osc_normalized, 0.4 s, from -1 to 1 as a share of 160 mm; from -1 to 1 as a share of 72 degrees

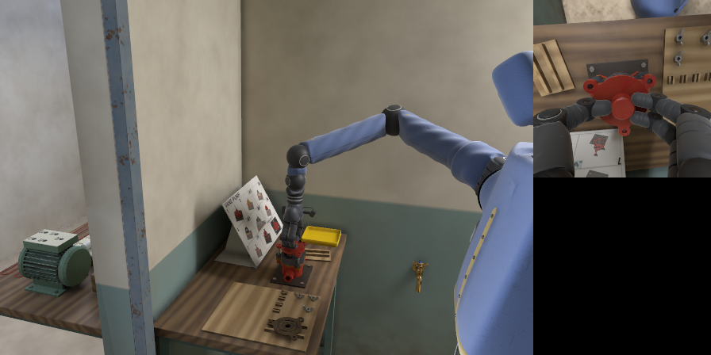R 739 -386 133, -2 6 -100, 5 100 5, 26, tips 0 -26 158, 15 22 160, -15 23 160. Base. Camera 295 1045 882, 35 -89 -30, -93 -37 1

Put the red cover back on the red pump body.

[0.000, -0.001, -0.112, 0.000, 0.000, 0.000, 0.85, 0.000, 0.000, 0.000, 0.000, 0.000, 0.000, 0.000, 0.000, 0.000, 0.000, 0.000, 0.000]
